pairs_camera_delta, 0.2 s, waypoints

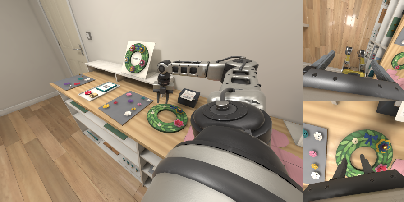R 67 2 634, 0 82 57, 98 10 -15, 40. L -349 31 46, 0 82 58, 56 -48 68, 110. Base. Head -56 35. Camera 447, 0 -82 -57

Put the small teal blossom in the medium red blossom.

R: position x=-26 y=-23 z=+30 rotation rx=+0.0 ry=-7.4 rz=-5.2 | L: position x=+0 y=+0 z=+0 rotation rx=+0.0 ry=+0.0 rz=+0.0 | base forward=+0 left=+0 turn_left=+0.0 | head pan=+0.1 tilt=+0.0
